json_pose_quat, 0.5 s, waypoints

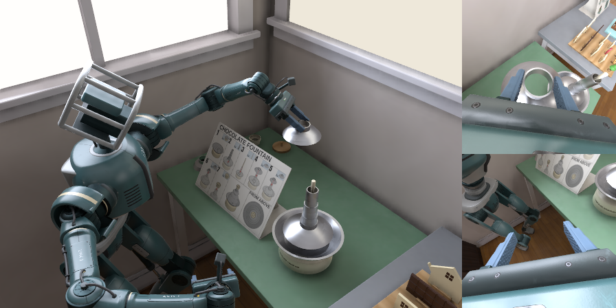R 453 -267 245, -35 75 -56, 90 43 1, 85. L 621 301 407, 78 -11 -61, -14 -99 0, 52. Base. Camera 704 -929 1167, -22 78 -59, 97 25 -3
{"right": {"position": [0.453, -0.267, 0.245], "rotation": [0.392, -0.467, -0.751, -0.254], "gripper": 0.085}, "left": {"position": [0.621, 0.301, 0.407], "rotation": [0.030, 0.896, -0.061, 0.438], "gripper": 0.052}, "base": [0.000, 0.000, 0.000]}

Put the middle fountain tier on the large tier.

{"right": {"position": [0.453, -0.268, 0.245], "rotation": [0.392, -0.468, -0.751, -0.253]}, "left": {"position": [0.672, 0.130, 0.411], "rotation": [-0.038, 0.894, 0.082, 0.439], "gripper": 0.042}}
